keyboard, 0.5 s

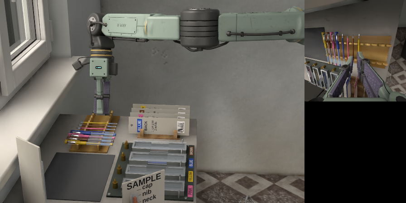R -153 572 1293, -2 94 -33, 8 33 94, 10. Base. Camera 633, 0 39 92, 100 0 0

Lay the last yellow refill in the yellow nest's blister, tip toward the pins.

> a6 f14 w4
